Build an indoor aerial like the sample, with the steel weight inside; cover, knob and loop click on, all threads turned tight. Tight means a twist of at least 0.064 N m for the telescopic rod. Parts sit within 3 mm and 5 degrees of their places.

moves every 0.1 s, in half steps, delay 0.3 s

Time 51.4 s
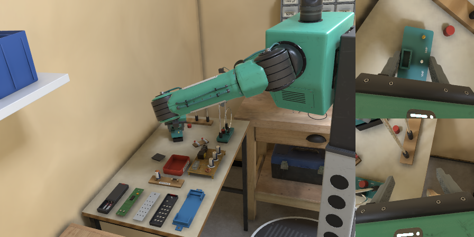C527 R543693672446584502504500600087e658619697 L476709639495589546600501509058e481626529

L505466442
L504476460
L503488478
hold
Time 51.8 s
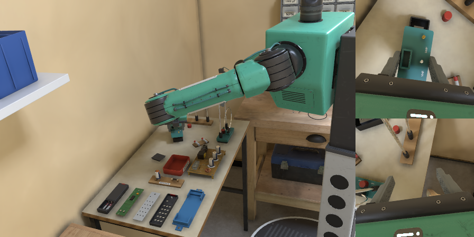C527 R543693672446584502504500600087e658619697 L477702626495589546600502509058e477622516

hold
hold
L501508520
L500520544
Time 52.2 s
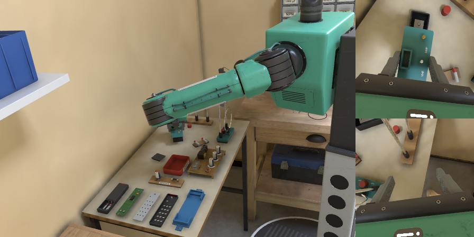C527 R543693672446584502504500600087e658619697 L478700622495589546600501508058e476620510

L498532566502498500500e518520573
L496536574
L497532564
L500526544
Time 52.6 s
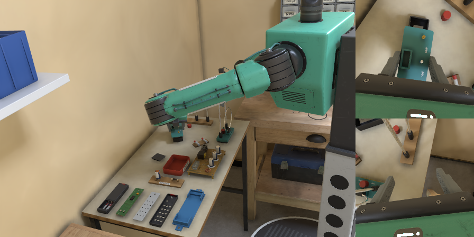C527 R543693672446584502504500600087e658619697 L477703629495589546600501509058e477621515

L501522520
L500520504
L500512498
hold
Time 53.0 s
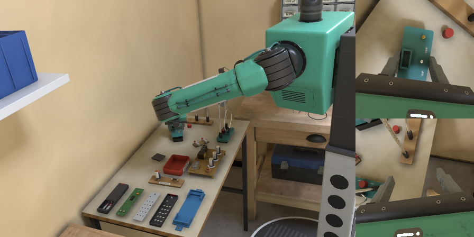C527 R543693672446584502504500600087e658619697 L477711642495589546600501509058e482626529

hold
L500502494
L500500492
L500502492
hold
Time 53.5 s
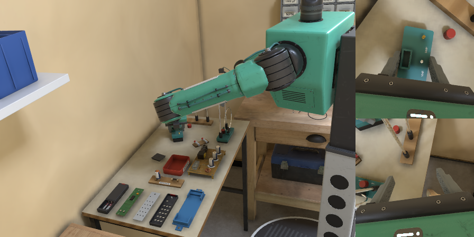C527 R543693672446584502504500600087e658619697 L477712642495588547600501509058e483628531

hold
hold
L498500494
L498502494
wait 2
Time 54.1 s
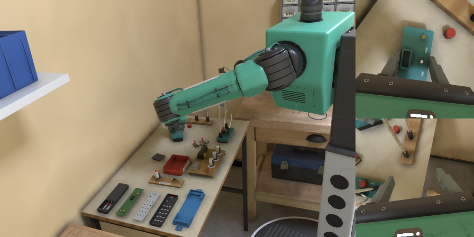C527 R544693672446584502504500600087e658619697 L477712642495588547600501509058e483628530

L500502498
L502500498
L502502498
hold
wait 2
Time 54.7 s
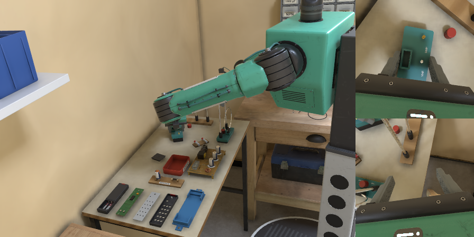C527 R543693672446584502504500600087e658619697 L476712641495588547600501509058e483628530

L502504498
L502506498
L500506496
hold
L502506498
hold
L502506496
L502506494
L504506494
L502506492
L500506492
